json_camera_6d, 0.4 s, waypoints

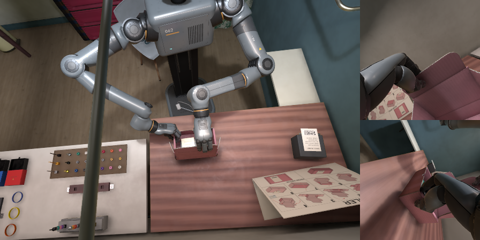R -31 93 1035, 34 65 68, 94 -27 -20, 5, tips 17 36 123, 24 57 125, 6 58 124, -14 58 121. L 89 115 804, 14 73 67, -5 -67 74, 0, tips 17 -35 123, 24 -50 124, 6 -52 123, -13 -53 121. Base. Camera 1858, -10 -34 -94
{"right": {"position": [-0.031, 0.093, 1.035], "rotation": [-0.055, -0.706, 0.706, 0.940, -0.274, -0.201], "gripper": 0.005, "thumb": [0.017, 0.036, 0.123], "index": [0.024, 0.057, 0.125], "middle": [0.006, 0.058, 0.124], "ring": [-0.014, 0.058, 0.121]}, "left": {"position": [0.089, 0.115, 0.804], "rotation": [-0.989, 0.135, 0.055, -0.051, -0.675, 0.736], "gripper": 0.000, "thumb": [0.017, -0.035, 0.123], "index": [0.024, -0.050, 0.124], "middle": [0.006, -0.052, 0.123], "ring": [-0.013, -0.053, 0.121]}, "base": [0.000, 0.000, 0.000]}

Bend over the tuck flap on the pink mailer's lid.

{"right": {"position": [-0.031, 0.093, 1.035], "rotation": [-0.054, -0.706, 0.706, 0.940, -0.275, -0.203], "gripper": 0.000, "thumb": [0.019, 0.055, 0.116], "index": [0.023, 0.048, 0.121], "middle": [0.006, 0.053, 0.122], "ring": [-0.013, 0.053, 0.120]}, "left": {"position": [0.089, 0.111, 0.806], "rotation": [-0.990, 0.133, 0.052, -0.022, -0.502, 0.865], "gripper": 0.000, "thumb": [0.019, -0.053, 0.117], "index": [0.023, -0.039, 0.121], "middle": [0.006, -0.051, 0.123], "ring": [-0.013, -0.050, 0.120]}, "base": [0.000, 0.000, 0.001]}
